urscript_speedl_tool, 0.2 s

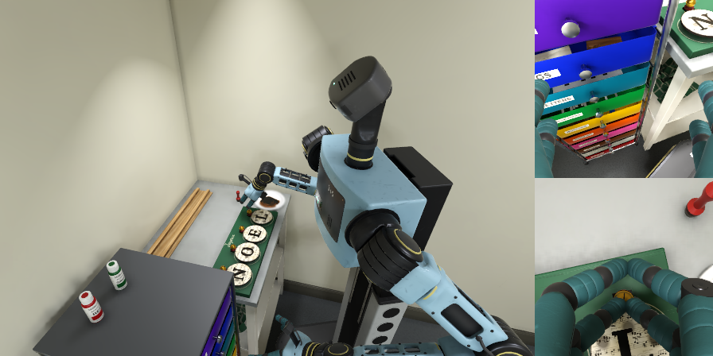R -92 851 1034, -41 89 20, 44 0 90, 0, tips 19 -3 130, 19 10 131, -19 8 130, -19 -5 130. L 7 826 416, -71 52 48, 57 1 82, 112, tips 19 66 131, 19 -66 131, -19 -66 131, -19 66 131. Base. Camera 939, 0 57 82, 100 0 0

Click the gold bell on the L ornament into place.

speedl(in_tool([0.031, 0.004, -0.054, -0.01, 0.00, 0.02]), a=5) # right
rq_move(235) # right
set_thumb([0.000, -0.086, 0.024]) # right
set_index([0.000, 0.078, 0.020]) # right
set_middle([0.000, 0.080, 0.020]) # right
set_ring([0.000, -0.079, 0.023]) # right
speedl(in_tool([0.000, 0.000, 0.000, 0.00, 0.00, 0.00]), a=5) # left
rq_move(0) # left
set_thumb([0.000, 0.000, 0.000]) # left
set_index([0.000, 0.000, 0.000]) # left
set_middle([0.000, 0.000, 0.000]) # left
set_ring([0.000, 0.000, 0.000]) # left
set_base([0.000, 0.000, 0.00])
